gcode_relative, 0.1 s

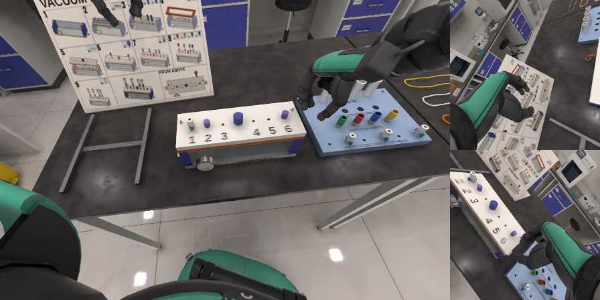R 466 -54 959, 1 0 -100, 70 72 0, 22, tips 15 28 124, 24 65 125, 6 65 125, -10 40 66, -21 39 60. L 507 351 1087, 0 0 -100, -94 34 0, 36, tips 15 -21 124, 24 -72 125, 7 -73 125, -10 -40 66, -22 -39 59. Base. Head 17 46. Camera 154 24 1230, 52 21 -83, 29 -96 -5

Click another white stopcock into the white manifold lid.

T1 G91 G1 X6.2 Y-20.3 Z-7.7 A-0.3 B0.0 C0.5 S22.2
